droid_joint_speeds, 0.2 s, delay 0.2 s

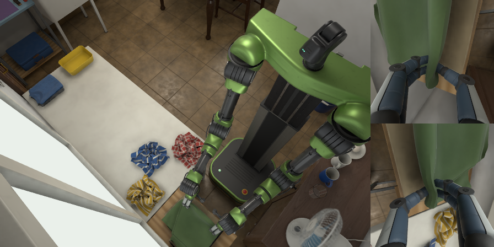R joints -14 15 74 7 -99 7, 588 -80 327, 47 15 -87, 88 5 48, 3, tips 0 -9 142, 12 11 145, -12 12 145. L joints -10 14 75 6 -100 3, 588 115 327, 46 -14 -87, -88 5 -47, 3, tips 0 8 142, 12 -12 145, -12 -11 145. Torso joints 787. Base. Camera 707 70 1827, -29 -31 -91, -68 73 -3

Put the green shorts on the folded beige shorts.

[0.00, -0.02, -0.05, 0.02, -0.02, 0.01, 1.00, 0.000, 0.000, 0.000, 0.000, 0.000, 0.000, 0.000, 0.000, 0.000, 0.00, -0.02, -0.04, 0.02, -0.04, 0.01, 1.00, 0.000, 0.000, 0.000, 0.000, 0.000, 0.000, 0.000, 0.000, 0.000, 0.000, 0.000, 0.000, 0.00]
